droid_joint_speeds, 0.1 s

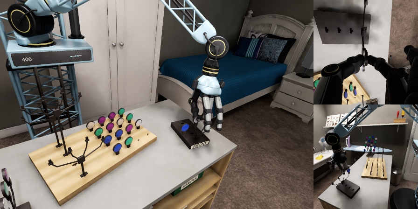R joints -47 56 -12 71 -1 55 48, 716 502 163, 10 -15 -98, 99 -11 11, 0, tips 0 -13 175, 30 94 177, 0 10 178, -30 94 177. Torso joints 653. Base. Camera 1136 -12 573, -70 50 -51, 53 84 9

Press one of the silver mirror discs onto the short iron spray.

[0.01, 0.00, 0.00, -0.03, 0.00, 0.02, -0.01, 1.00, 0.000, 0.000, 0.000, 0.000, 0.000, 0.000, 0.000, 0.013, -0.008, 0.000, 0.000, 0.000, 0.000, 0.000, 0.000, 0.00]
